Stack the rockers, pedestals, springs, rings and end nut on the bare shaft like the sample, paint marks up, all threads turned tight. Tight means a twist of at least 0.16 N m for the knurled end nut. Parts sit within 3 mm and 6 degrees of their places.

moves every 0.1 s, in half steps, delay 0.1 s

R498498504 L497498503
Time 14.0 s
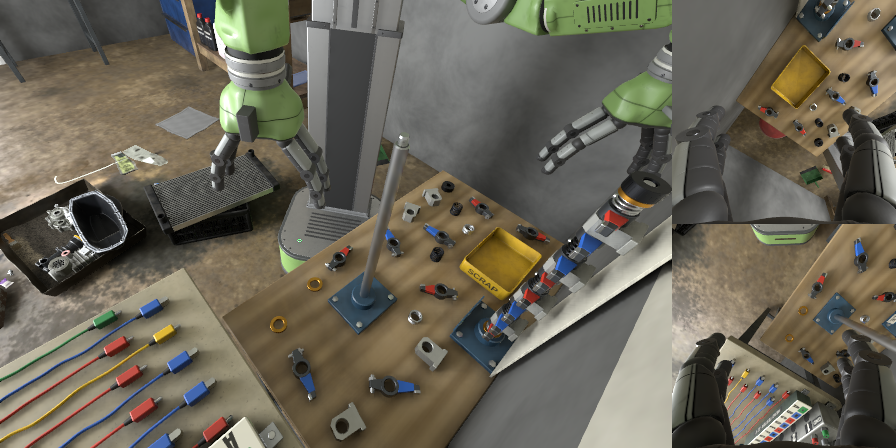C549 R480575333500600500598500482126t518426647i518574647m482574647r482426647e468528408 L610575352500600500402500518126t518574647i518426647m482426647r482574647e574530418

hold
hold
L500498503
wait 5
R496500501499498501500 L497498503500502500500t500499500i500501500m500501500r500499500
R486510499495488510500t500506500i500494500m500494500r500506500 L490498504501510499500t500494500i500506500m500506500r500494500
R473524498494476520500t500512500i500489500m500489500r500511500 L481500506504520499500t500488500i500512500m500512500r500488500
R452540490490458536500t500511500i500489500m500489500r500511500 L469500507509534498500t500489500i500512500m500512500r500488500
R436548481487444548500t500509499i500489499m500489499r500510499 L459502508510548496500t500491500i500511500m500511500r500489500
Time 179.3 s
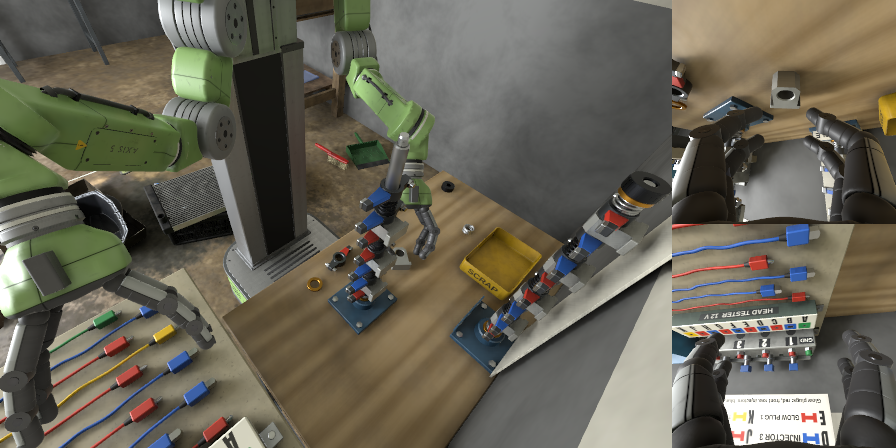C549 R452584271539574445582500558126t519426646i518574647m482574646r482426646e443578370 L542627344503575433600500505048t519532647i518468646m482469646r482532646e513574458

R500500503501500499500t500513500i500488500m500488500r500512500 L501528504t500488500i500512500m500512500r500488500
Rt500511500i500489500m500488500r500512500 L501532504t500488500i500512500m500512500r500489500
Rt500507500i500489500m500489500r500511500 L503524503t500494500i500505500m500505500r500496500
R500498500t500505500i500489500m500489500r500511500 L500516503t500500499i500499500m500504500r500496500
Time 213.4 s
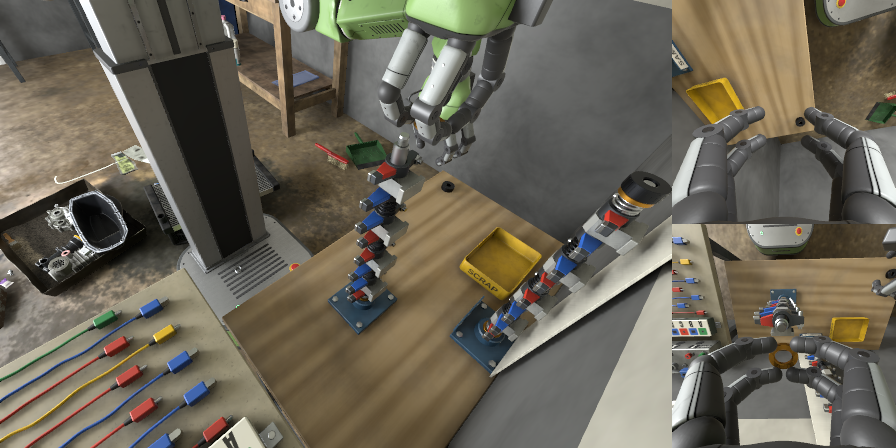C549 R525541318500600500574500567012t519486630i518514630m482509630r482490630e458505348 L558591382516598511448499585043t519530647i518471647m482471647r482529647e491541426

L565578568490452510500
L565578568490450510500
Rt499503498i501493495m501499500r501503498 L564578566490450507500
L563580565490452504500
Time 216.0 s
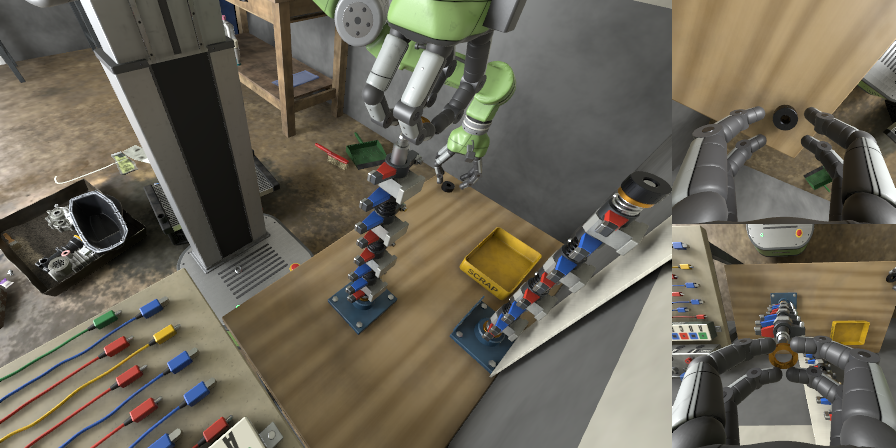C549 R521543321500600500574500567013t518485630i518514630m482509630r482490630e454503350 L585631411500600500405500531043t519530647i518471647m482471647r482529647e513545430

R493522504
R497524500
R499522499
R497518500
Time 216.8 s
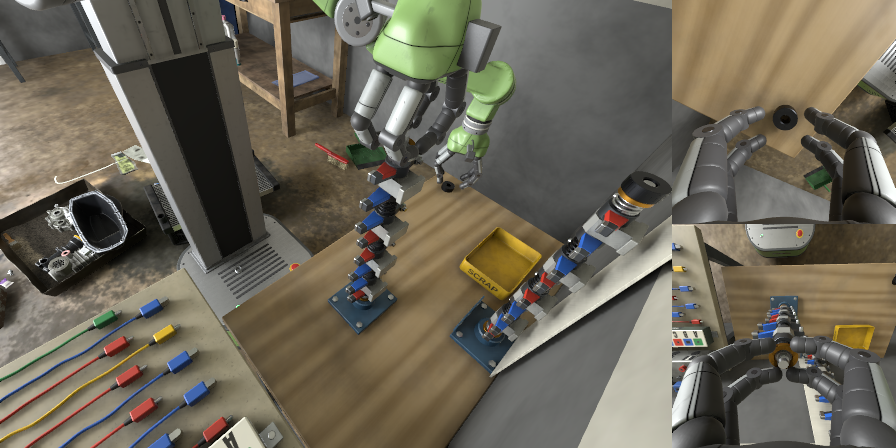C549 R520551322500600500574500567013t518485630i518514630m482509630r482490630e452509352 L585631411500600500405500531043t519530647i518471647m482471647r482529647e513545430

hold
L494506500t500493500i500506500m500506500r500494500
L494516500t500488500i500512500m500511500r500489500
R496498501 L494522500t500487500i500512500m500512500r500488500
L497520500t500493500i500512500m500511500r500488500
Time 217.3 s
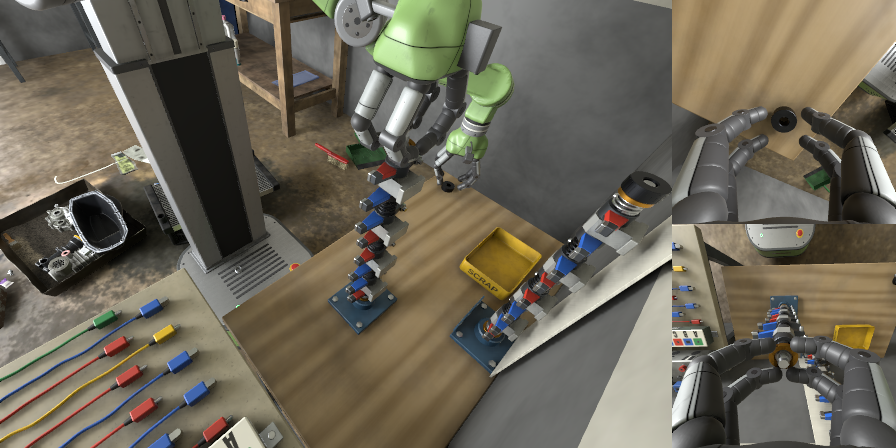C549 R520551322500600500574500567013t518485630i518514630m482509630r482490630e452509351 L584634411500600500405500531027t519521647i518478647m482478647r482523647e514546430

L496520501t500494500i500506500m500505500r500495500
L497514500t500498499i500502499m500501499r500499499
L496508501t500494497i500506497m500506497r500495497
Lt499491496i500512495m500513495r500488495
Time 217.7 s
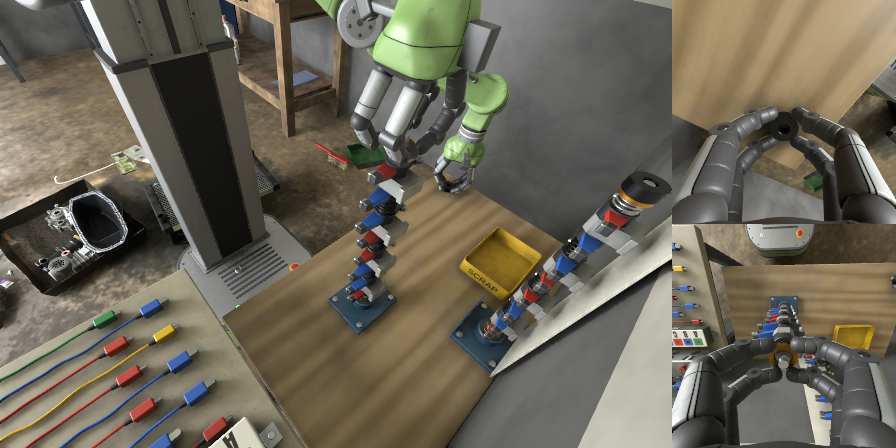C549 R520551322500600500574500567013t518485630i518514630m482509630r482490630e452509352 L584638411500600500405500531014t519515647i518485646m482484646r482515646e515546429

Lt499491496i500513495m500513495r500488495
L497498500r500489496
hold
L497496500i500510496
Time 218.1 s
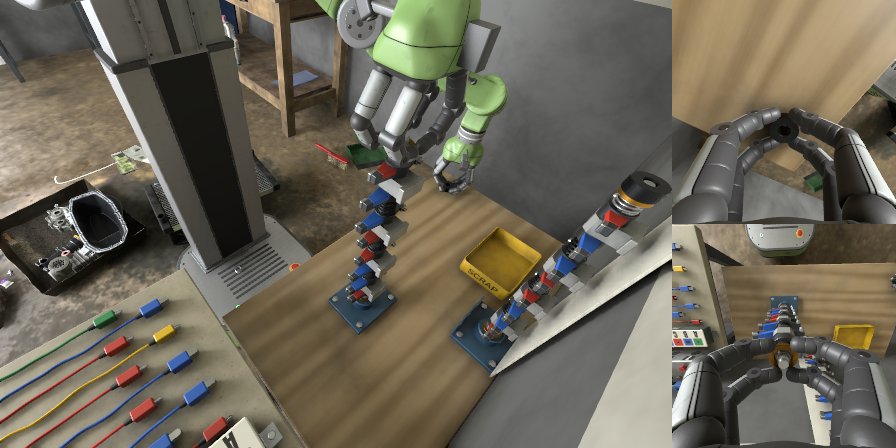C549 R520551322500600500574500567013t518485630i518514630m482509630r482490630e452509352 L584638411500600500405500531008t519512645i518488645m482487645r482513645e515546429

L497484500
L499470499
L500462500
L497462500
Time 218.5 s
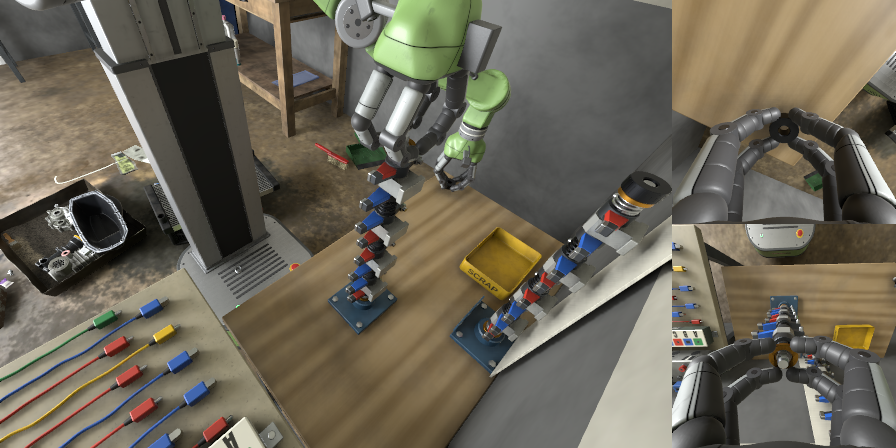C549 R520551322500600500574500567013t518485630i518514630m482509630r482490630e452509352 L584634411500600500405500531008t519512645i518488645m482487645r482512645e513546430

L497474500
L497488500t500491497i500512495m500512495r500488495
Lt500490496i500514494m500514494r500486494
Ri500493496r500503498 Lt500489495i500516493m500516493r500484493
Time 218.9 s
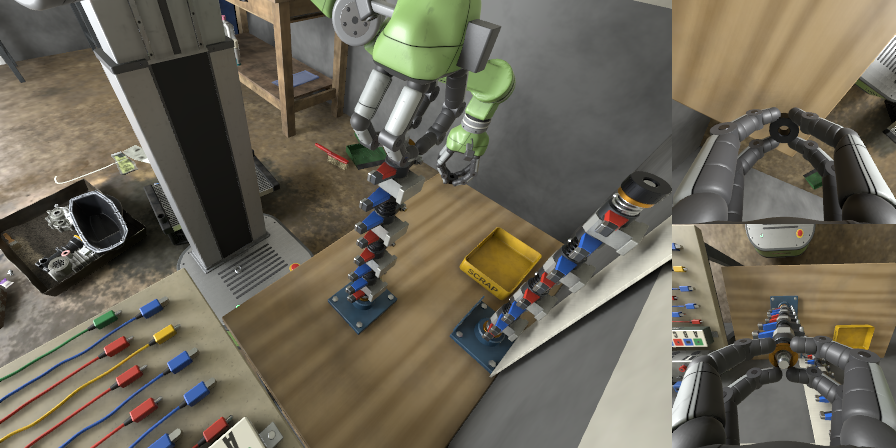C549 R520551322500600500574500567013t518485630i518514630m482509630r482490630e452509352 L584630411500600500405500531008t519512645i518488645m482487645r482512645e512545430

hold
R496488501e501492499 L497488500e501494499
R496472501e503478497 L497472500e501480499
R497460500e503464497 L497460500e501468499
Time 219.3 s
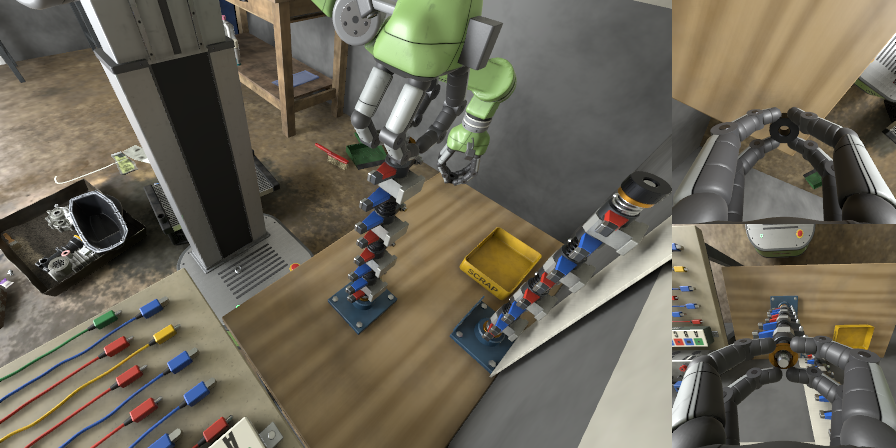C549 R520549322500600500574500567013t518485630i518514630m482509630r482490630e452508352 L584629411500600500405500531006t519511645i518489645m482488645r482512645e512545430

R497460500e503462497 L497460503e501464499
R496472501e501472499 L496472501e504468499
L497486500
hold
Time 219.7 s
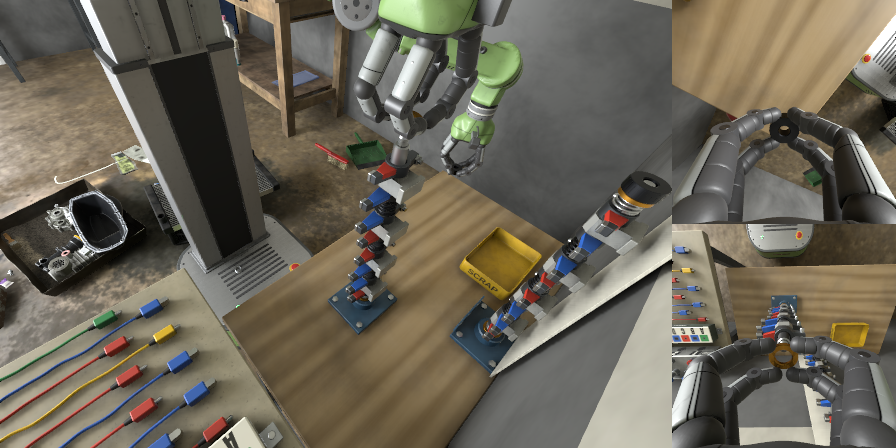C549 R520542322500600500574500567013t518485630i518514630m482509630r482490630e452501351 L584623411500600500405500530006t519511645i518489645m482488645r482512645e512538430

hold
hold
hold
Rt500503499i500496498r500502499 L489484491501498499500
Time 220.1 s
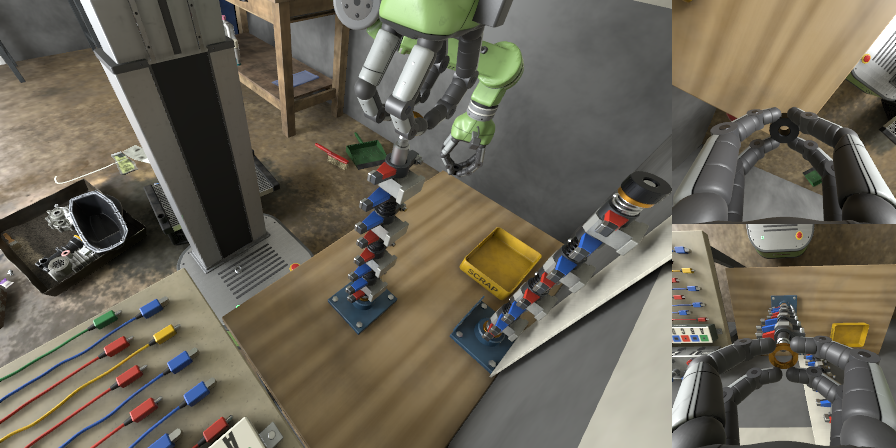C549 R520543322500600500574500567013t518485630i518514630m482509630r482490630e452501352 L584623411500600500405500531006t519511645i518489645m482488645r482512645e512538430

R496496501501500499500t500501500i500499500m500499500r500501500 L481470479501496499500
Rt500499500i500501500m500501500r500499500 L469452463500494500500
R496494498t500498500i500502500m500502500r500498500 L459438450500490500500
R497482500499500499500t500497500i500503500m500503500r500497500 L449424436500488500500
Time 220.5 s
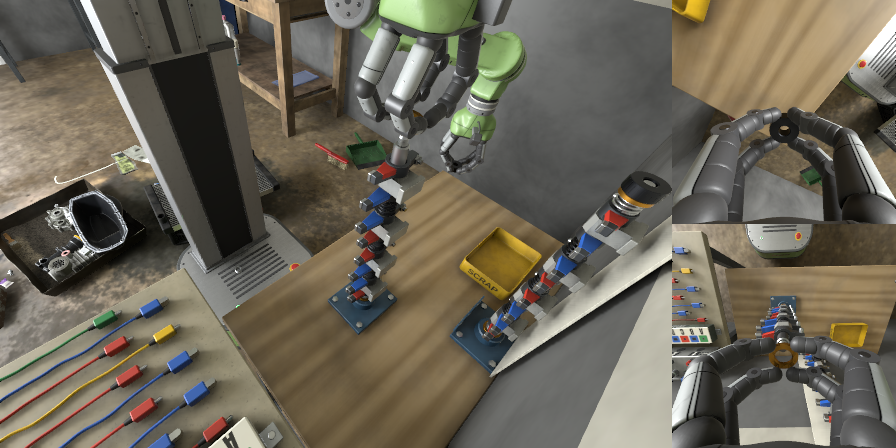C549 R520542322500600500574500567014t518484630i518515630m482510630r482490630e452501351 L580616405500600500404500527006t519511645i518489645m482488645r482512645e508538429

R496464501497500497500t500495500i500506500m500509500r500491500 L442414428500486500500
R481456509493498493500t500490501i500511500m500514500r500486500 L438410424499484501500
R462460521486494488500t500487501i500515502m500518501r500483500 L437410423500484503500
R444478533480492481500t500488502i500514504m500516502r500485502 L441416427500486503500
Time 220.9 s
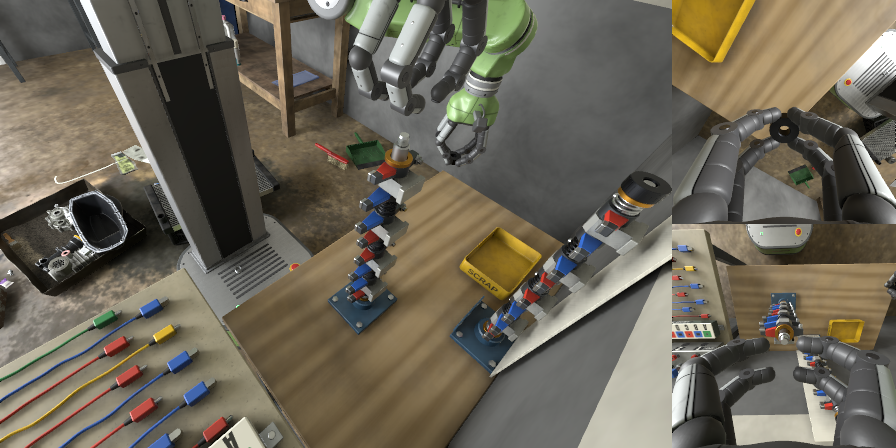C549 R518536323504600497573499568030t518476631i518523630m482520630r482480630e450499352 L569599390501600500401501517006t519511645i518489645m482488645r482512645e500534427

R430496543475490476500i500508501 L446424433500486503500
R425512545475490476500i500503500m500505501r500495501 L450430437500486503500
R425526545475492476500 L454432439499488501500
R425538545477492475500 L456436440499488501500
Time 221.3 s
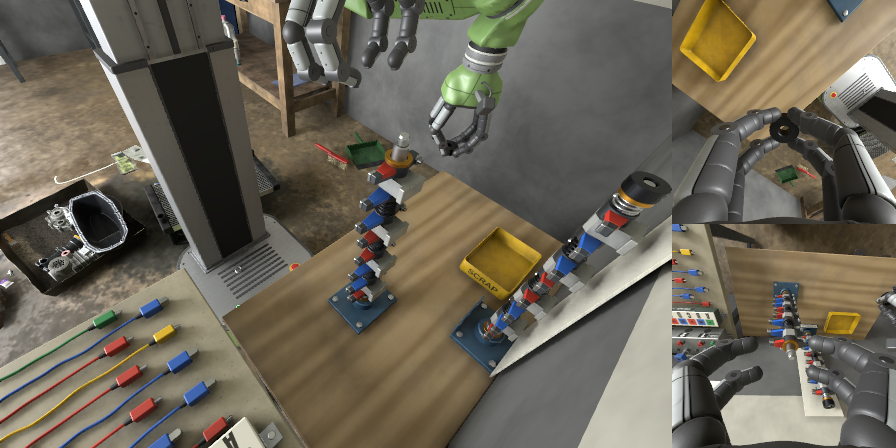C549 R504536332524595479568499573050t518467632i518533632m482533632r482467632e426516365 L557581375501600500400501506006t519511645i518489645m482488645r482512645e496525423

R425548545477492475500 L456434437501488501500
R423552547476490474500 L457428433501488501500
R420556546477490475500 L457420430499488501500
R425552542480490475500 L453412429499488501500
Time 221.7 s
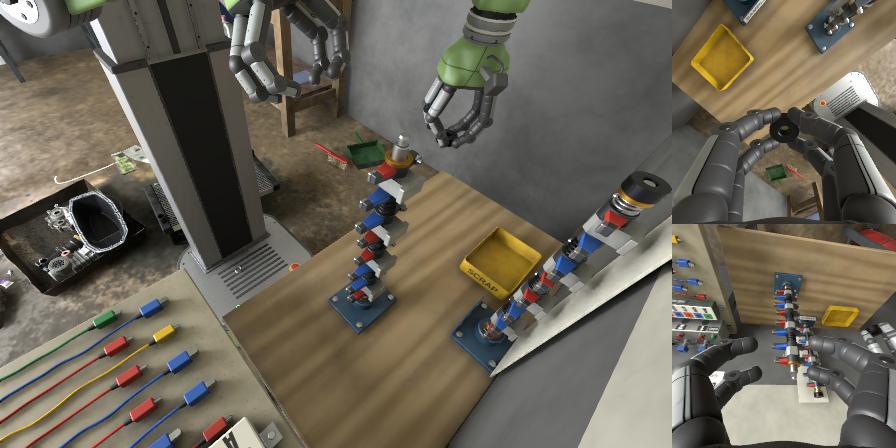C549 R489546341543583466563499578050t518467633i518533632m482533632r482467632e396533374 L548567361501600500400501497006t519511645i518489645m482488645r482512645e496516417

R433544537484490480500 L448406423500488500500
R452532528488492487500 L442406420500486500500
R470520517493494493500 L437414420499484501500
Re483532497 L429426421499482501500e494472443
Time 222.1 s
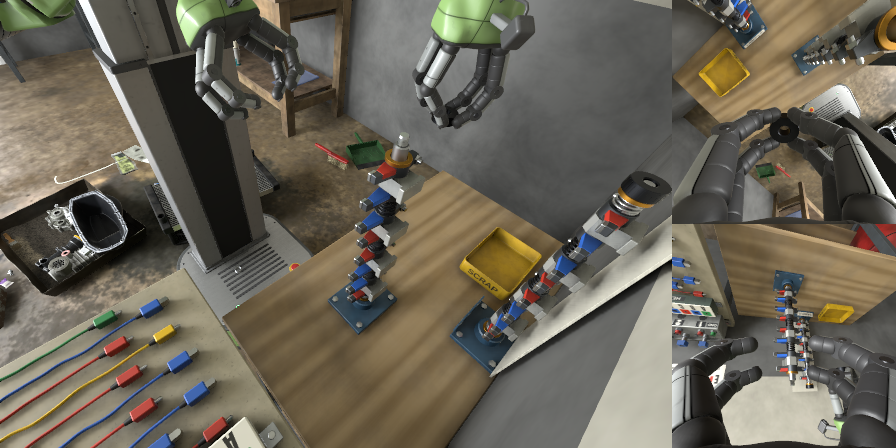C549 R479552346554575461559500581050t518467633i518533632m482533632r482467632e376535374 L538550347501600501401501489006t519511645i518489645m482488645r482512645e496506410

R496502504499498499500 L424440426500480500500e489484444
L427454436500480500500e483478455
L435466451499482501500
R498500504 L452480468499488501500
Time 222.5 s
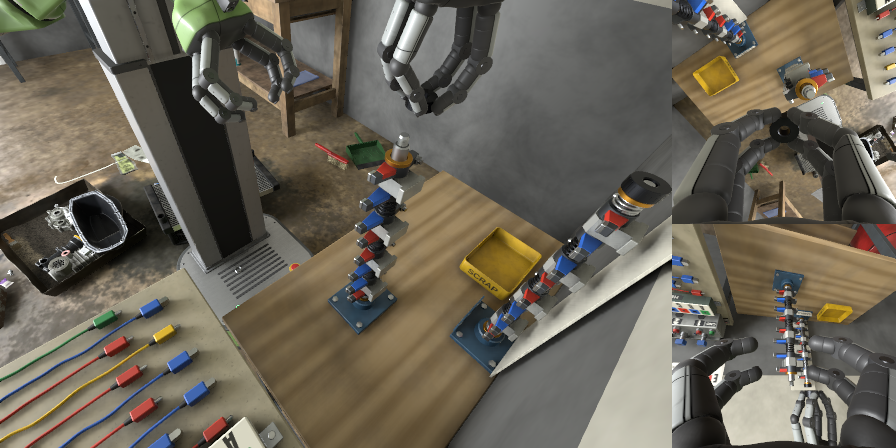C549 R478553347555574461558500582050t518467633i518533632m482533632r482467632e372535374 L524539332501600501403501476006t519511645i518489645m482488645r482512645e493500399

L470490482499492501500
L486494494
hold
hold
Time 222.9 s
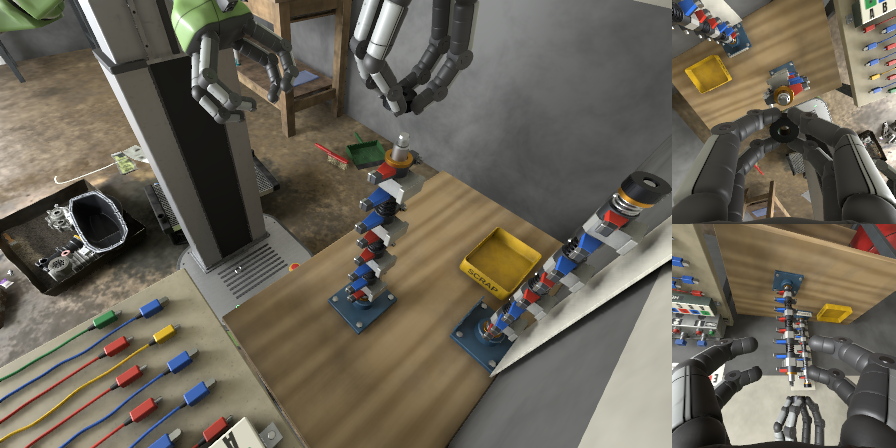C549 R478553347555574462558500582050t518467633i518533632m482533632r482467632e372535374 L518537328500600501404501471006t519511645i518489645m482488645r482512645e491497396

hold
hold
hold
R500500503 L501498504
R501500504
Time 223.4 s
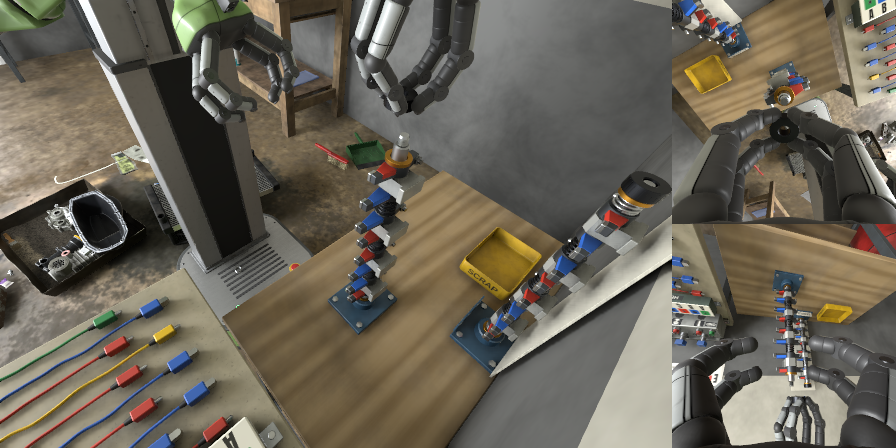C549 R478553347555574462558500582050t518467633i518533632m482533632r482467632e372535374 L518537328500600500404500471006t519511645i518489645m482488645r482512645e491497396

hold
L498500504
hold
hold
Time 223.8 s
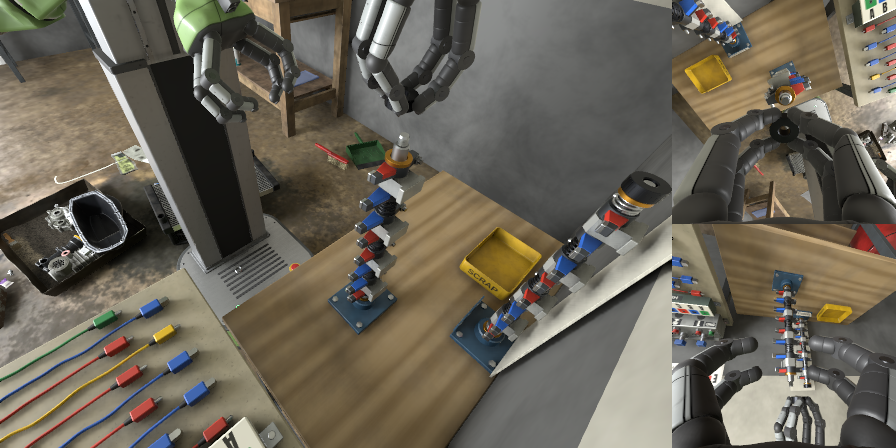C549 R479553347555574462558500582050t518467633i518533632m482533632r482467632e373535374 L518537328500600500404500471006t519511645i518489645m482488645r482512645e491497397

L500502494
L503508483
L505514476
L507516475
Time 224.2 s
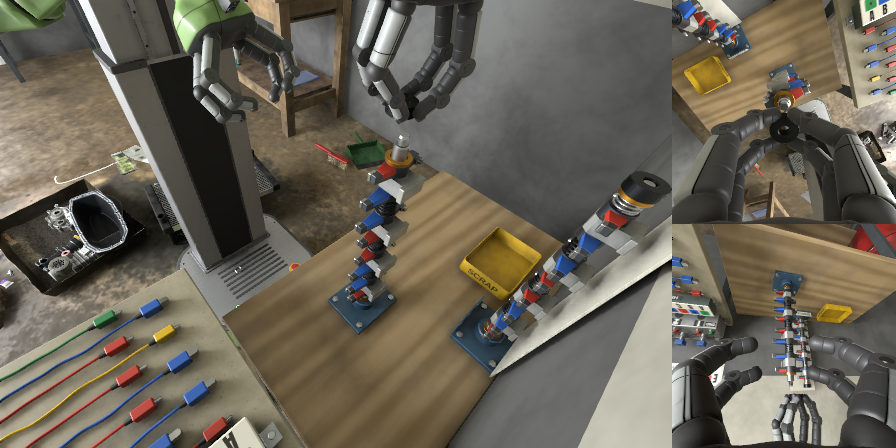C549 R478553347555574461558500582050t518467633i518533632m482533632r482467632e373535374 L519539325500600501404500471006t519511645i518489645m482488645r482512645e492497394

L505514482
L502512493
L499510501
L498508504
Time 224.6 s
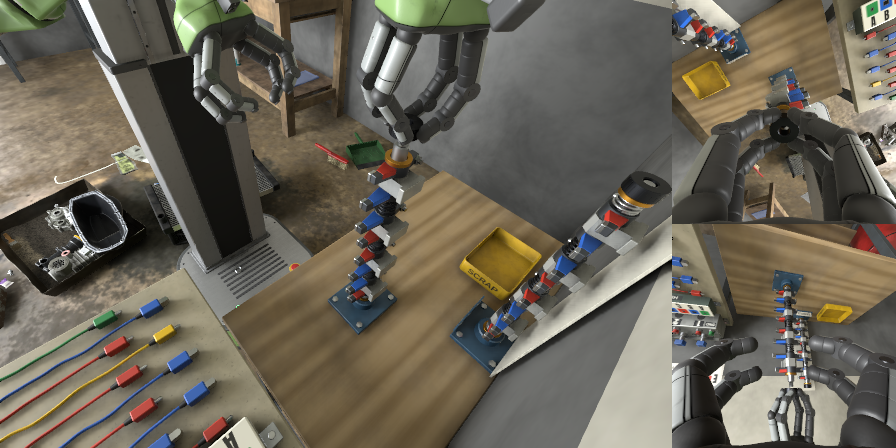C549 R479553347555574462558500582050t518467633i518533632m482533632r482467632e373535374 L520542322500600501404500471006t519511645i518489645m482488645r482512645e493499391

L498506504
L498506504
L500506503
hold
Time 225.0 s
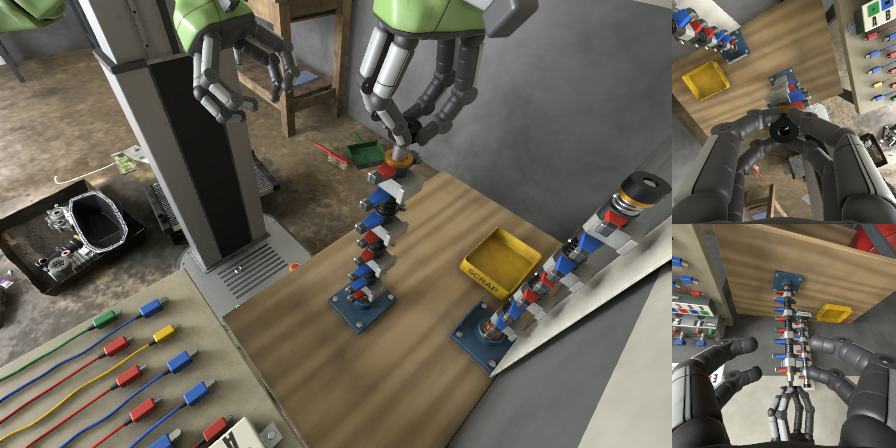C549 R479553347555574461558500582050t518467633i518533632m482533632r482467632e373535374 L520543322500600500404500471005t519510645i518489645m482488645r482512645e493500392

L497502503
hold
L497500503500502500500
L497500503500524500500
L497500503500554500500
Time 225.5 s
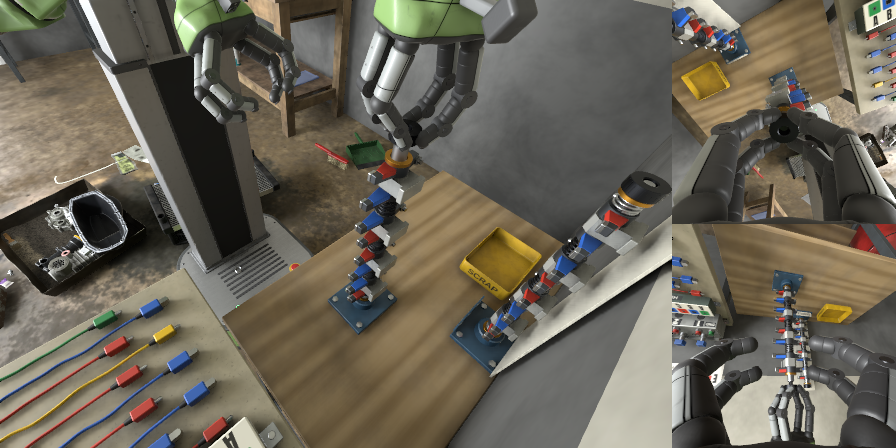C549 R479553347555574462558500582050t518467633i518533632m482533632r482467632e373535374 L520544322500600500404500473006t519510645i518489645m482489645r482511645e493500392

L497500503500584500500
L497500503500604500500e501506499
L497500503500614500500
L497500503500616500500
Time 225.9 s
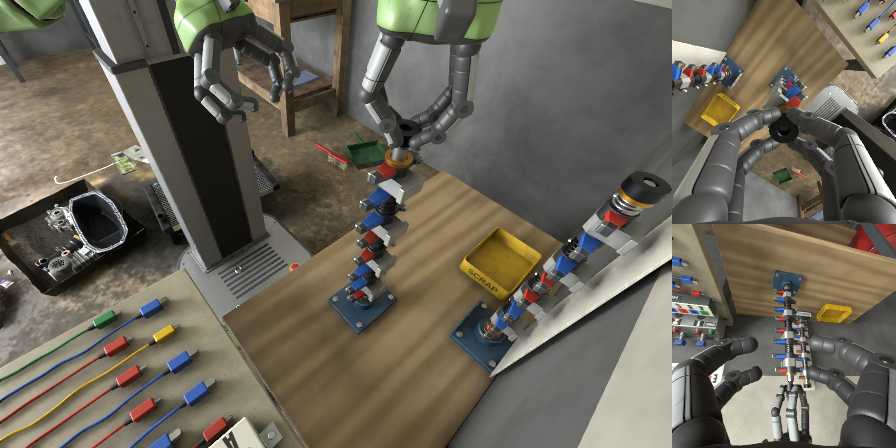C549 R479553347555574462558500582050t518467633i518533632m482533632r482467632e372535374 L520544322501600500406501534006t520510645i518489645m482489645r482511645e493502392

L497500503500618500500
Re517534501 L497500503501618501500e500486503
L497500503501616501500
L497500503500616500500e500490503
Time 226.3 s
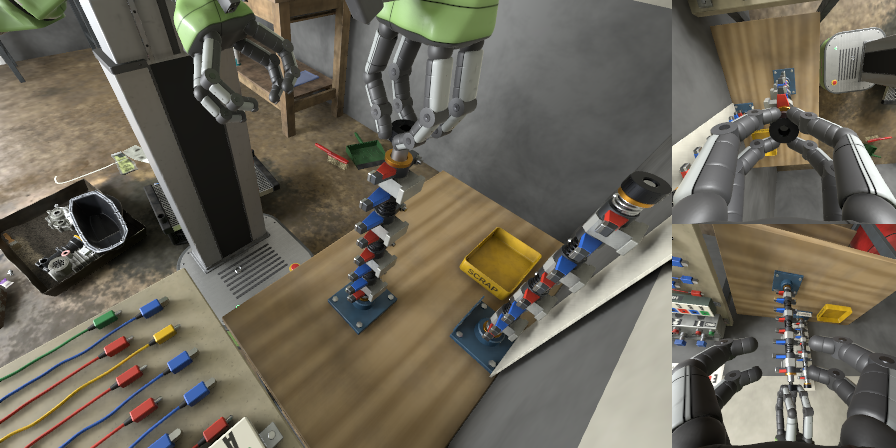C549 R478553347555574461558500582050t518467633i518533632m482533632r482467632e373537373 L520544322500600500452500588005t520510645i518489645m482489645r482511645e493503391

Re503500500 L497500503500616500500e499494501
L496500504500616500500
L496500504500616500500e501504499
L496500504500616500500
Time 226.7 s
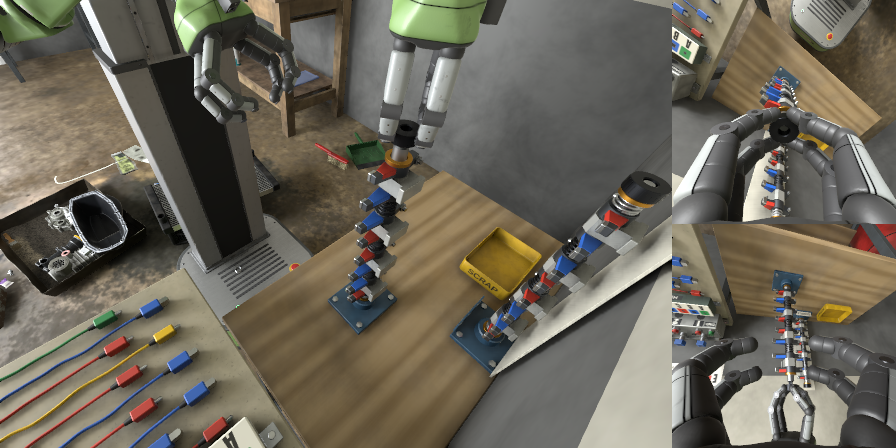C549 R479553347555574461558500582050t518467633i518533632m482533632r482467632e374539373 L520544322500600500532500595005t520510645i518489645m482489645r482511645e493502392

L497500506500616500500e502500496
Re503504500 L498500504500616500500e501492499
L498500504501616499500
L498500504500614500500e502502496
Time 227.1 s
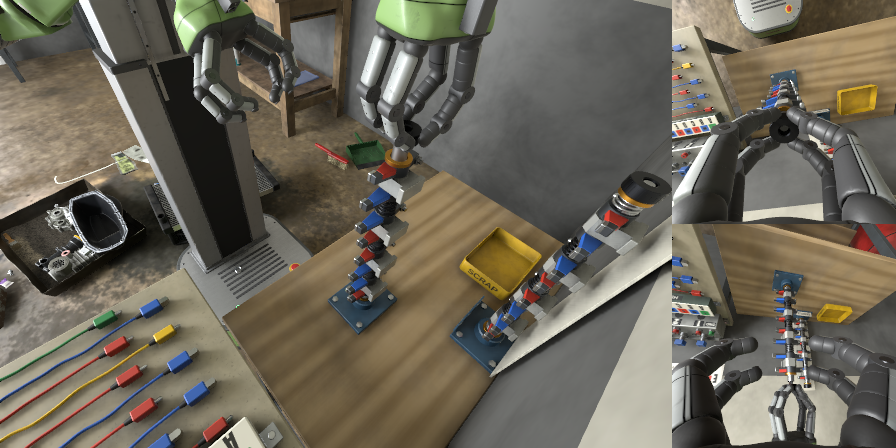C549 R479553347555574461558500582050t518467633i518533632m482533632r482467632e374538373 L520544322500600500592501539005t520510645i518489645m482489645r482511645e493502392

L498500504500616500500e501500499
L498500504500616500500e501498499
L498500504499616499500e500502497
L498500504500616500500e501504499
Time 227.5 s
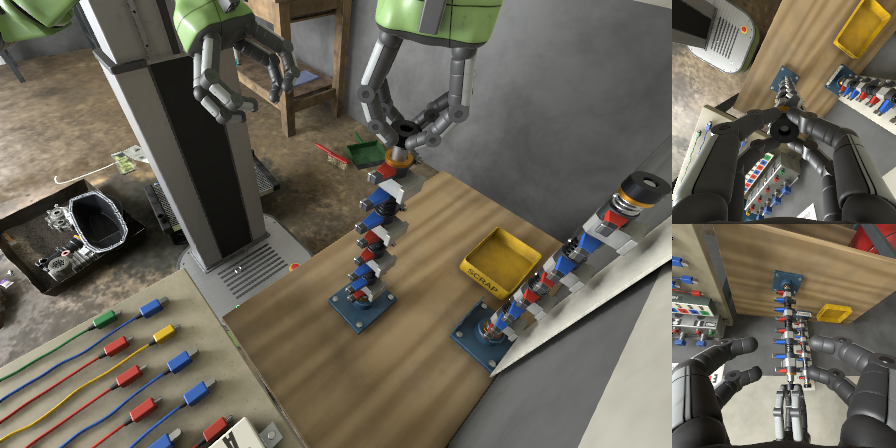C549 R479553347555574462558500582050t518467633i518533632m482533632r482467632e374539373 L520544322500600500586500450005t520510645i518489645m482489645r482512645e493502392

L498500504500614500500e501502499
L500500503500616500500e501500499
L497500503499616499500
L497500503499616499500
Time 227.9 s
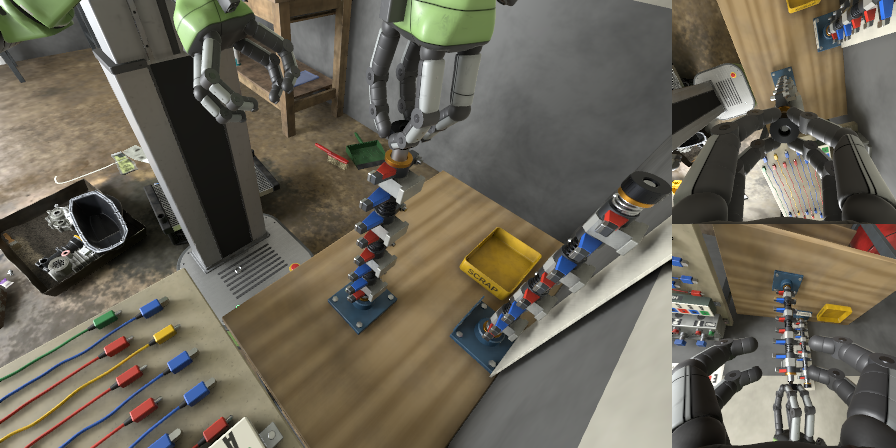C549 R479553347555574462558500582050t518467633i518533632m482533632r482467632e374539373 L520544322500600500532500405005t520510645i518489645m482489644r482512645e493502391

L499500501500602500500
L499500501500584500500
L497500503500554500500
hold
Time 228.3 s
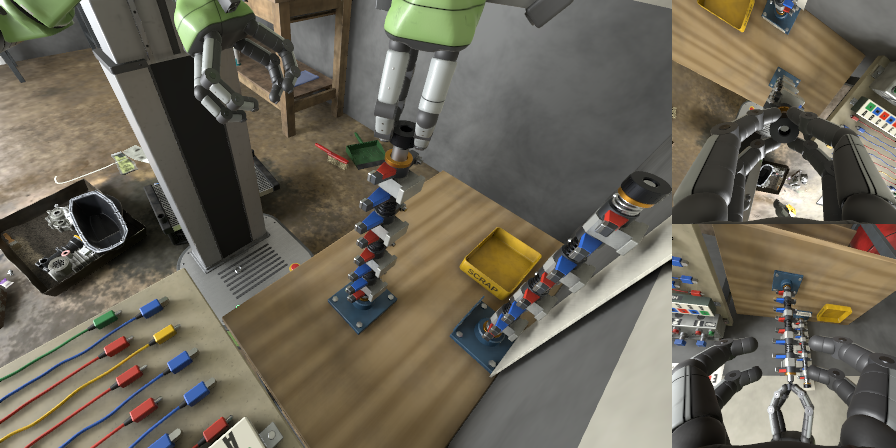C549 R479553347555574461558500582050t518467633i518533632m482533632r482467632e374539373 L520544322500600500460500408005t520510645i518489645m482489644r482512645e493506391

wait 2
Lt499491496i500514493m500513494r500486494
Lt499497498i500507496m500506497r500493497
L497500503500498500500t499506501i500497500m500496501r500503501
L497500503500490500500t499510502i500491502m500490502r500509502
L497500503500462500500t499510502i500490502m500490502r500510502
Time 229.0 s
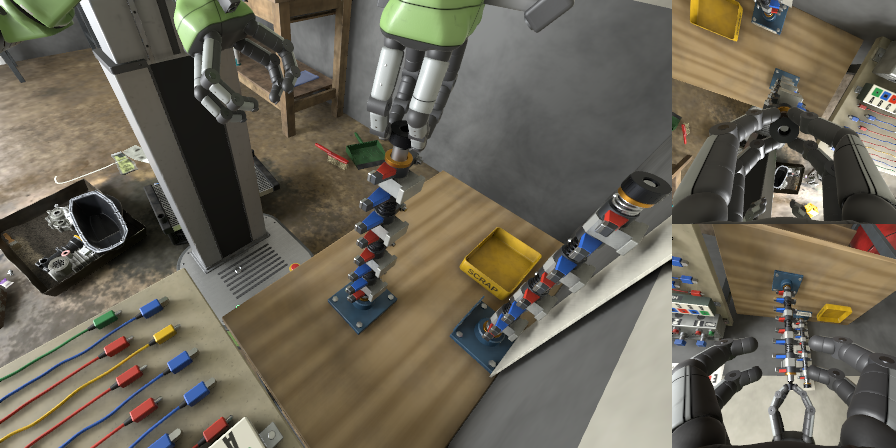C549 R479553347555574462558500582050t518467633i518533632m482533632r482467632e374539373 L520544322500600500452500412010t519513645i518487645m482487645r482513645e493506390

L497500503500432500500t499509502i500490502m500490502r500509502
L500498503500404500500t499503501i500495501m500496501r500503501
L500498503500388500500i500499500m500499500
L501498501500382500500t500498500i500501500m500501500
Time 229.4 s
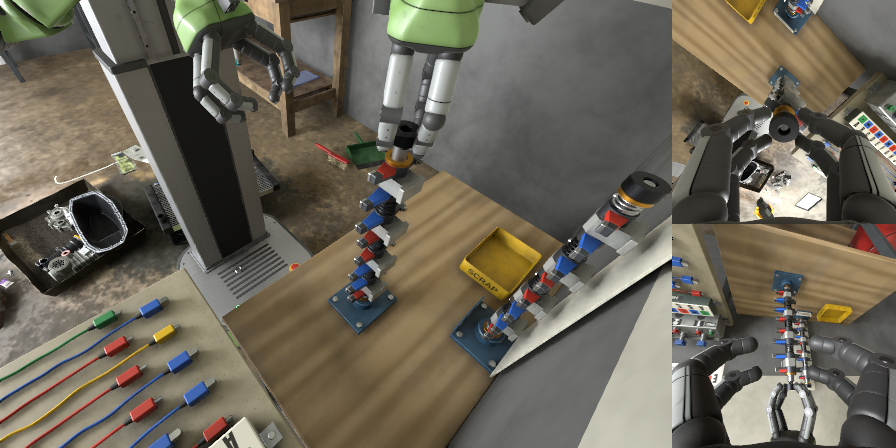C549 R478553347555574462558500582050t518467633i518533632m482533632r482467632e374539374 L520544322500600501504501400029t518523647i518477647m482478647r482522647e493502391

L501498501500382500500i500502500
L500498503499380499500m500501500e500486503
L500498503499380499500e501498501
L498498504500380500500e501502499
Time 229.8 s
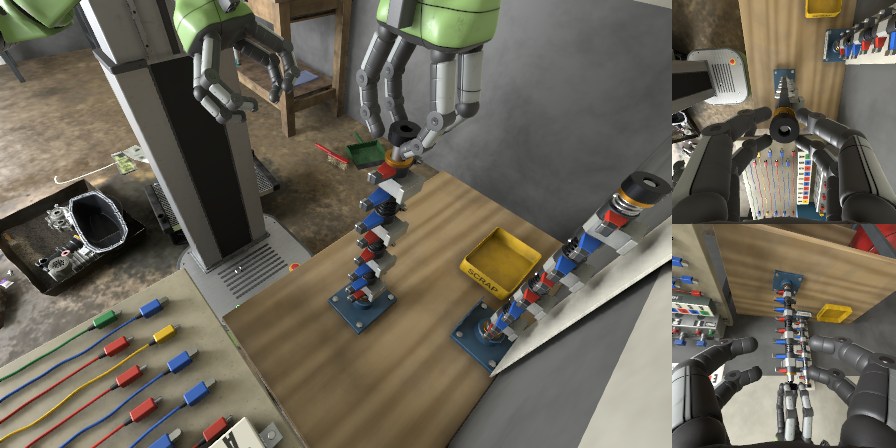C549 R479553347555574462558500582050t518467633i518533632m482533632r482467632e374539374 L520544322500600500571500429026t518521647i518479647m482478647r482521647e493499392

L500496503500380500500
L499498501500380500500e500494500
L499498501500380500500e500502500
L500500503500380500500e500504500
